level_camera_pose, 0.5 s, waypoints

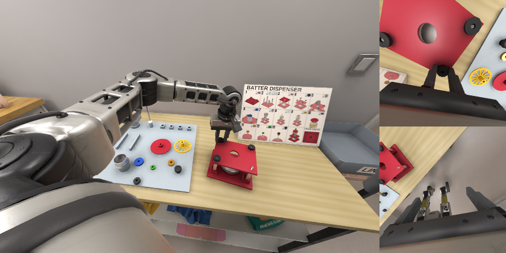R 338 197 60, 0 100 0, 78 0 -63, 110. L 141 406 409, 0 100 0, -100 0 2, 27. Base. Head 39 39. Camera 527, 0 63 78, 100 0 0
R585549265500600500578500437110 L535601352500600500400500502027 B500500500 E500500

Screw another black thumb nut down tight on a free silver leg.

L535602352500600500456500590015
